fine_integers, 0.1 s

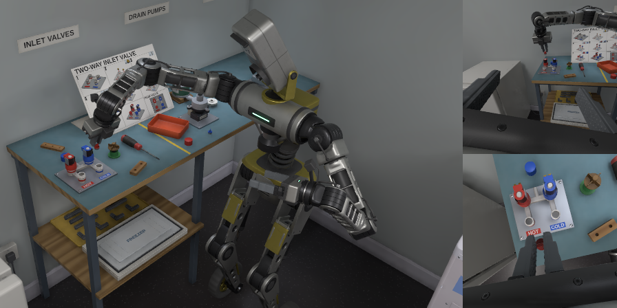R 536 -363 193, 0 -44 -90, -100 0 0, 12. L 389 230 303, 28 -96 -7, -91 -25 -33, 110. Base. Camera 1325 876 1154, -64 -52 -57, -67 73 8
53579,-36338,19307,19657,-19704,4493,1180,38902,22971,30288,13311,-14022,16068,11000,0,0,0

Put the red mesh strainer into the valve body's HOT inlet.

53349,-36398,19406,19676,-19724,4528,702,38749,22973,30353,13297,-14030,16082,11000,1858,55,304
